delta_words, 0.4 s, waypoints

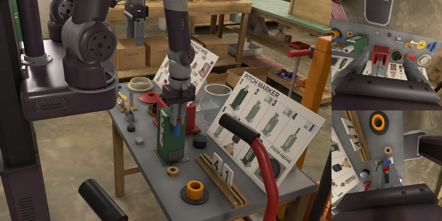R 56 534 941, 0 100 0, -92 0 -40, 17. L -100 342 1195, -1 100 0, -38 0 92, 94. Base. Camera 743, 2 47 88, 100 -4 0

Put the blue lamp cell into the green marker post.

R right 2 up 95 away 26 tipaway 0 close 17 L left 1 near 1 tipaway 0
